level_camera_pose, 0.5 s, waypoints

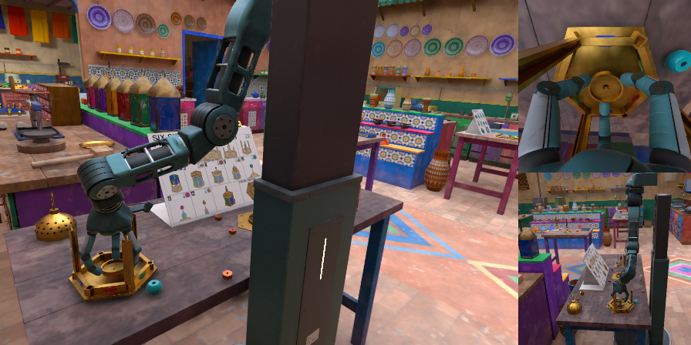R -316 430 630, 0 100 -1, 29 -1 -96, 51, tips 0 -32 153, 31 18 152, -29 17 153. Base. Camera 466, 2 29 96, 100 -6 0
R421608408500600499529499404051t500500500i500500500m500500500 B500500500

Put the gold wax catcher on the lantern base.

R421610408500600499529499404036t500502499i498499499m502499499
